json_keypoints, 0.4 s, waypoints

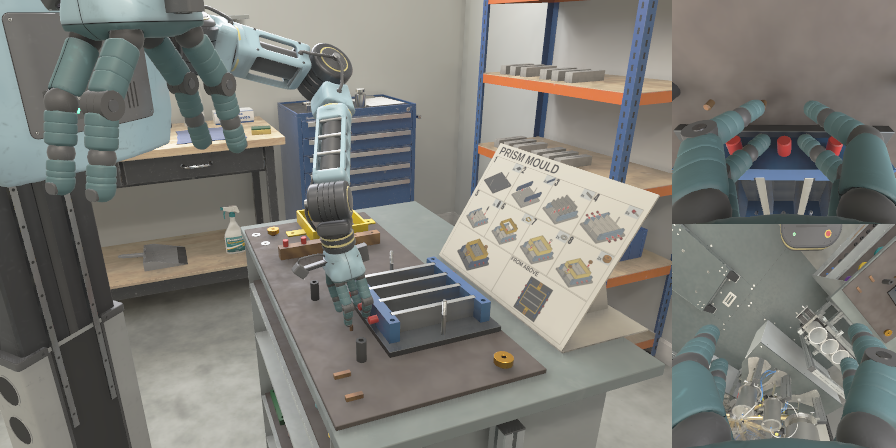R 429 -195 456, 0 0 -100, 0 100 0, 112, tips 19 -66 131, 19 66 131, -19 66 131, -19 -66 131. L 342 288 39, 11 11 -99, -72 70 0, 34, tips 18 25 131, 19 -25 131, -19 -21 130, -19 22 130. Base. Camera 709 -457 539, -44 82 -37, 89 46 -3
{"right": {"points": [428.3, -195.3, 576.0, 428.4, -261.2, 456.0, 428.7, -129.5, 456.0], "thumb": [18.6, -65.8, 131.2], "index": [18.6, 65.7, 131.2], "middle": [-18.6, 65.7, 131.2], "ring": [-18.6, -65.7, 131.2]}, "left": {"points": [329.3, 274.8, 158.0, 322.9, 307.2, 39.4, 361.8, 269.3, 39.4], "thumb": [18.1, 25.2, 131.4], "index": [18.6, -25.3, 131.2], "middle": [-18.6, -21.4, 130.2], "ring": [-18.6, 21.8, 130.3]}, "base": [0.0, 0.0, 0.000]}

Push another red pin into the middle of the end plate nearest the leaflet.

{"right": {"points": [428.3, -195.2, 576.0, 428.3, -261.2, 456.1, 428.6, -129.5, 456.0]}, "left": {"points": [326.9, 272.6, 174.6, 320.9, 304.5, 56.1, 358.9, 267.5, 56.1], "thumb": [18.1, 25.0, 131.4], "index": [18.6, -25.0, 131.2], "middle": [-18.6, -23.8, 131.3], "ring": [-18.6, 24.3, 130.9]}, "base": [-0.1, -0.1, 0.000]}
